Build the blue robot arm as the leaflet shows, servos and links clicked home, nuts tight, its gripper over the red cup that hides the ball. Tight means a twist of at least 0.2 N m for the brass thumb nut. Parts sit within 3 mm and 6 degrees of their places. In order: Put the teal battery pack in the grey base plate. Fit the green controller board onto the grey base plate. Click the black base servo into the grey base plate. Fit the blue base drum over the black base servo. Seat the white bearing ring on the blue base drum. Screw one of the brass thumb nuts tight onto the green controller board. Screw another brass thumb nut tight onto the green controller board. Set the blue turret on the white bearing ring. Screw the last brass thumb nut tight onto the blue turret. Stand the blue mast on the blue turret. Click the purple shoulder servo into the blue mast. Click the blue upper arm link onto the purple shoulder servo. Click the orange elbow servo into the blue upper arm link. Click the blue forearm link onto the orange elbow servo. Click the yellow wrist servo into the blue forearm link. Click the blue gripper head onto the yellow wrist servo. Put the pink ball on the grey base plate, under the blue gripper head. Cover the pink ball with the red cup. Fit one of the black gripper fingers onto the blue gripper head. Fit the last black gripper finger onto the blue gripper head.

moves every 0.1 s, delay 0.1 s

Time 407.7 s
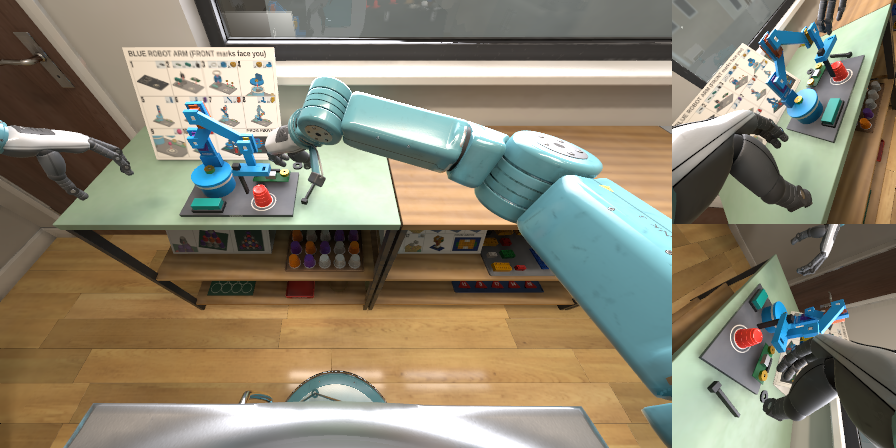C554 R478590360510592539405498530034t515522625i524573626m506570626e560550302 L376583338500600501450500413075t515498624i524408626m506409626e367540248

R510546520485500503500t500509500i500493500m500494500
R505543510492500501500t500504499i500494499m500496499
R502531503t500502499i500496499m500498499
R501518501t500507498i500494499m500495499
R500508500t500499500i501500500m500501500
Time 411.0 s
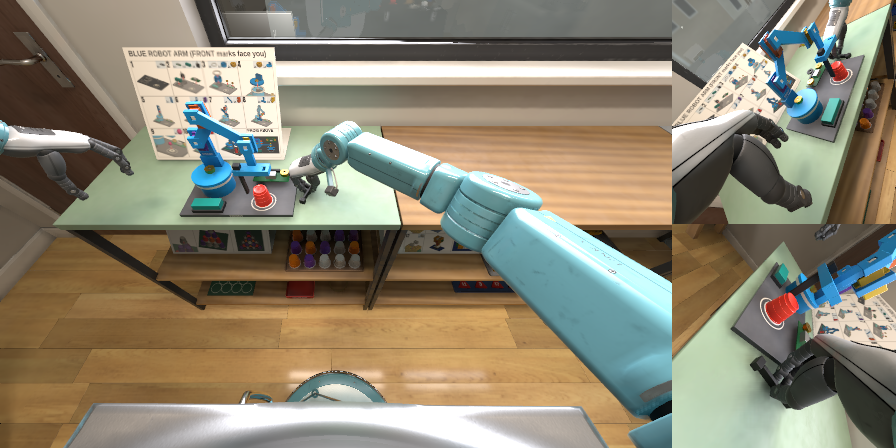C554 R481615365507597525405499531001t516539624i524555626m506554625e553561299 L376583338500600501450500413075t515498624i524408626m506409626e367540248

R501483501t501513495i498492497m500493496
R502477501t501511496i498494497m500494497e505486504
R510479504500501500500e511487504
R520486509500503501500
R527496512500504501500i499494498
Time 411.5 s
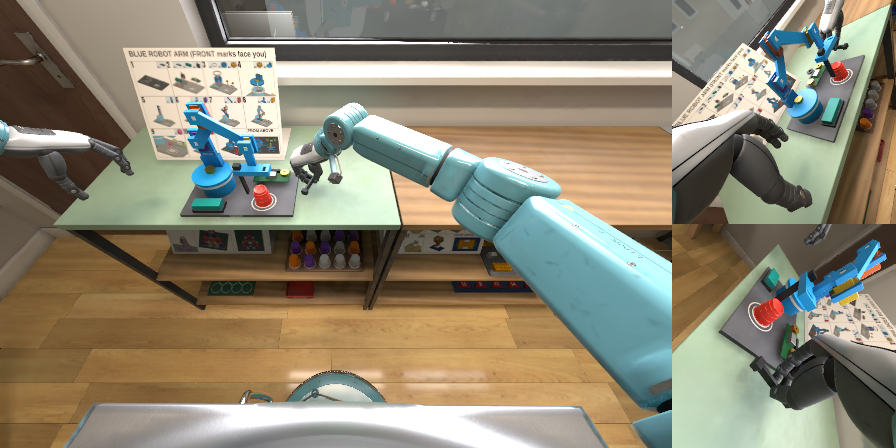C554 R485606367508597525406499533001t516538624i524555625m507554625e558557301 L376583338500600500450500413075t515498624i524408626m506409626e367540248

R528503513500503501500
R520512508
R510518504500501500500
R502517501
R500512500
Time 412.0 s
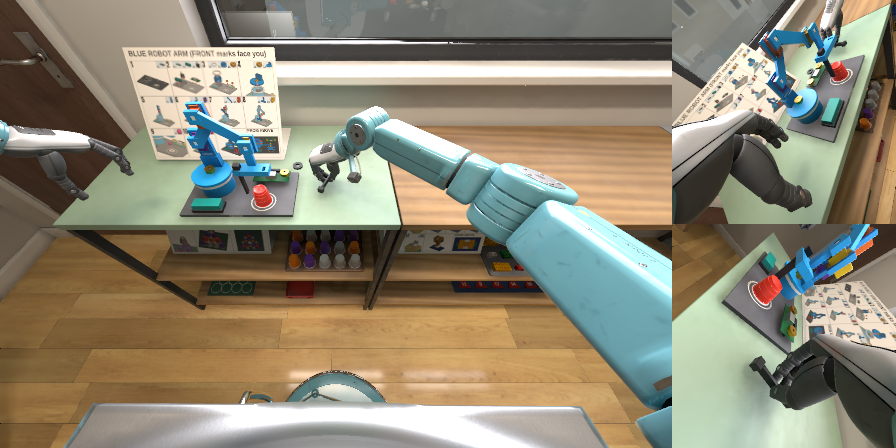C554 R494611371508597524407498536001t516538624i524555625m507554625e562560300 L376583338500600500450500413075t515498624i524408626m506409626e367540248

R500507500
hold
hold
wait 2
R500502500501500501500
R500503500502500503500
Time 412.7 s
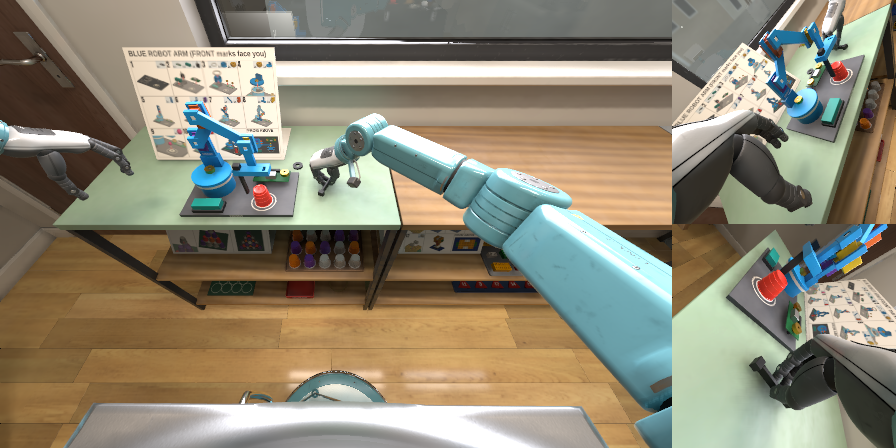C554 R494613371507597525407498536001t516538624i524555625m507554625e562561300 L376583338500600501450500413075t515498624i524408626m506409626e367540248

R501504499502500503500
R501504499501500503500
hold
hold
hold
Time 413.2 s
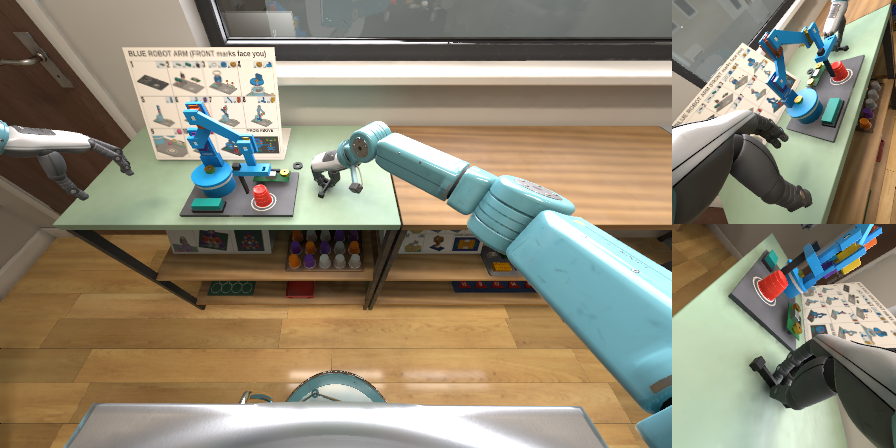C554 R494615370503596527407493536001t516538624i524555625m507554625e564563299 L376583338500600500450500413075t515498624i524408626m506409626e367540248

Rt501509497i499495498m500496498 L505484500500499499500
R501500501500501500500t500503499i500498499m500499499 L511467500501497499500
Rt500499500i500501500m500501500 L514459500502495499500
R500500500500500500500t500499500i500502500 L518460500502494498500
R499499500t500498500i500502500m500501500 L530459500504490496500
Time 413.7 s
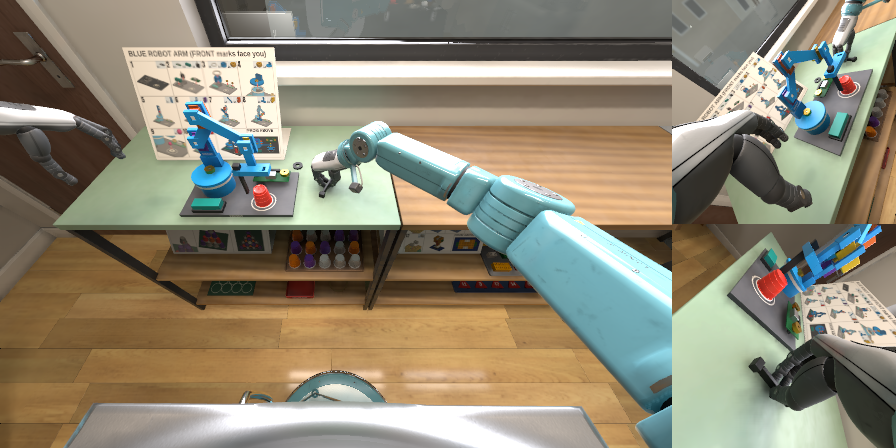C554 R494615371504596527407493537004t516536624i524556625m507556626e564563299 L381568338502600503456503410075t515498624i524408626m506409626e367538247

R499497499t500498500i500503500m500502500 L543459501505486494500
R500493499t500494500i500506500m500507500 L553468501506483493500e499492499
R501489498t500494500i500507500m500508500 L559480502506482492500
R501486498 L557491503506482490500
R501485498 L553498504505483490500
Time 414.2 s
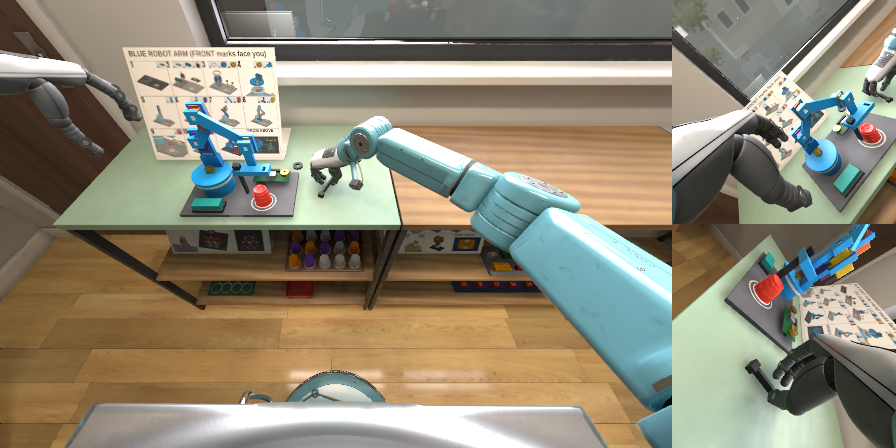C554 R494610370503596527407493537018t515530624i524563625m507563625e565561299 L409554340511598515485517403075t515498624i524408626m506409626e367535248

R502486498 L547502505504484490500
R502488499 L540504505503486491500
R502493499i499500500 L524503503502492494500
L509501501
hold
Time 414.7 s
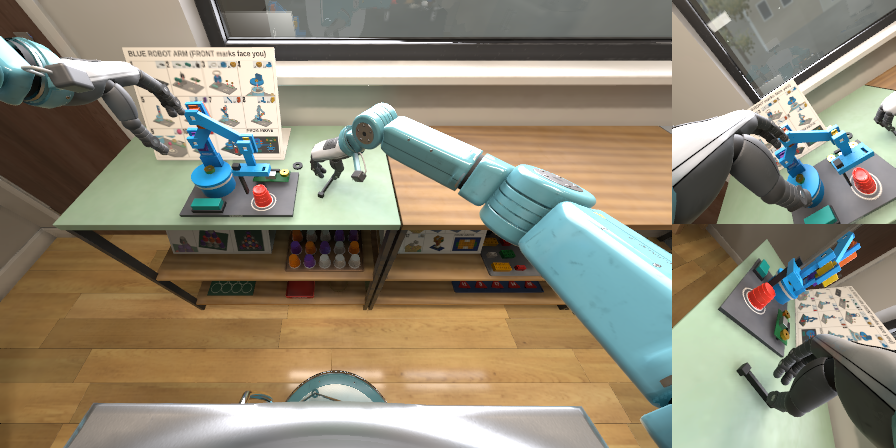C554 R495605369503596527407493537020t515529624i524564625m507564625e567559300 L426555342519595523506522403075t515498624i524408626m506409626e370536255

hold
R500500500
Lt501501500i499498500m500506498
Lt500505500i496493500m499523491
Lt500510500i493489499m499542470
Lt500512499i493489498m500538456
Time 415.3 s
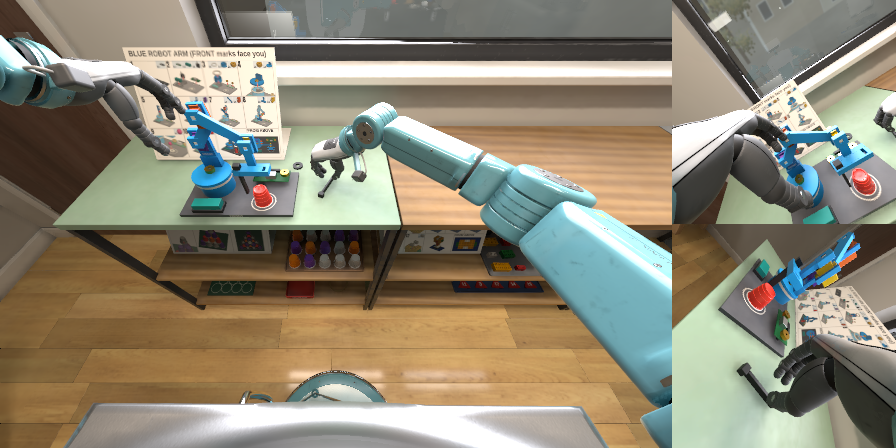C554 R495605369503596527407493537020t515529624i523564625m507564625e567559300 L426555342519595523506522403071t515504624i520400626m505436613e370536255

Lm501521465
hold
Lm501502493
Lm500500495
R501500500 L502501501500499499500t500498501i499503501
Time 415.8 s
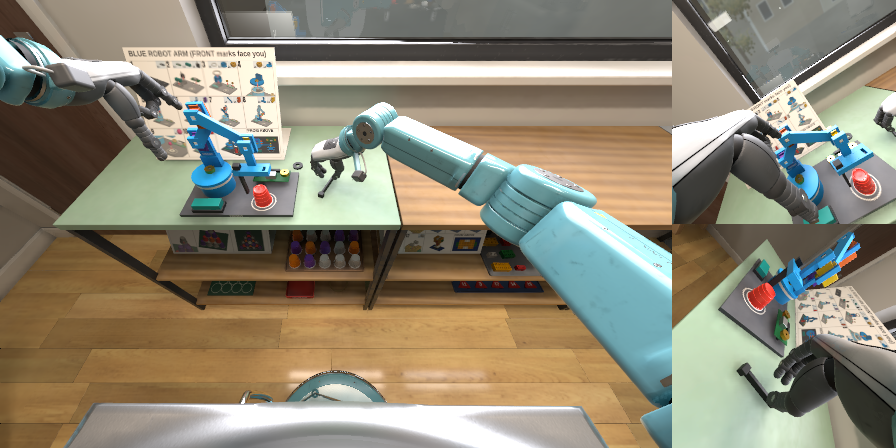C554 R495605369503596527407493537020t515529624i523564625m507564625e567559300 L426555342519595523506522403071t515512623i516394624m506457576e370536255

R506498500 L514503504500494496500t500493501i499508502
R514496500e514496500 L529505507500489493500t500488501i500511501
R523494500e521495498 L540508511500485490500t500487501i500512501e517501534
R529493500 L546510514499482488500i500511500e523502541
R534492500 L550511516498478486500i500511500e534504549
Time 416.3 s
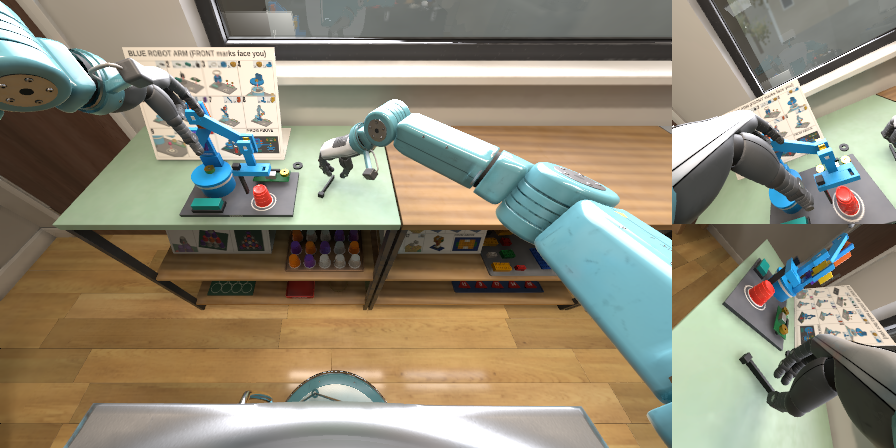C554 R504603369503596527407493537020t515529624i523564625m507564625e575558299 L441558347527592527529519406048t515497626i515410626m506456574e377536269

R539493500 L553514518498475486500t500497498i500511500e544507553
R540492500 L555516518499473487500t500493499i500504500e554507553
R537493500 L555518515499473489500t500490500i500504500
R532493500 L552525513500474491500t500498500i500505499
R528495500 L548534510501475492500t501488499i502517497m500500498
